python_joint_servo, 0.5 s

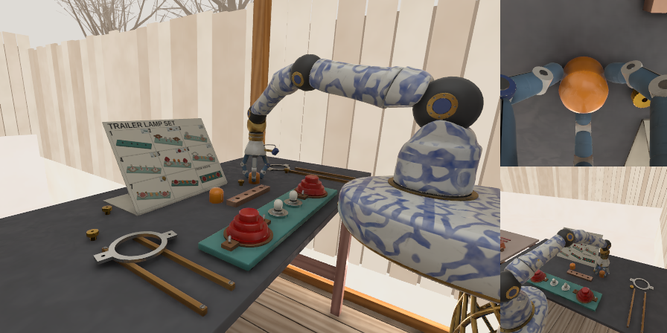R joints 9 71 -28 53 31 62 -95, 639 -224 27, 0 0 -100, 50 86 0, 46, tips 0 -31 146, 27 16 146, -27 15 147. Torso joints 585. Base. Camera 86 665 319, 53 -82 -23, -83 -55 3
arm.servo_j([0.162, 1.239, -0.488, 0.931, 0.533, 1.075, -1.650])
arm.gripper.move(0.046)
arm.move_thumb(0.000, -0.031, 0.146)
arm.move_index(0.027, 0.016, 0.146)
arm.move_middle(-0.027, 0.015, 0.147)
torso.move(0.585)
base.move(0.000, 0.000, 0.000)

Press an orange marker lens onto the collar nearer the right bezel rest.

arm.gripper.move(0.026)
arm.move_thumb(0.000, -0.019, 0.143)
arm.move_index(0.013, 0.008, 0.141)
arm.move_middle(-0.012, 0.007, 0.141)
